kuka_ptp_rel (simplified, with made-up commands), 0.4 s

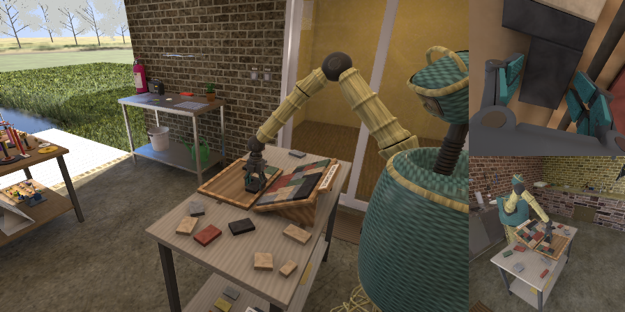R joints 139 13 12 106 -29 -37 -66, 729 -213 40, 0 0 -100, -100 -2 0, 75. Torso joints 566. Base. Camera 192 806 756, 49 -76 -43, -84 -54 -1

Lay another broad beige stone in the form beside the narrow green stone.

PTP_REL {A1 1.91, A2 -0.12, A3 1.47, A4 -0.70, A5 0.74, A6 -2.99, A7 -0.63}
GRIP(78.9)
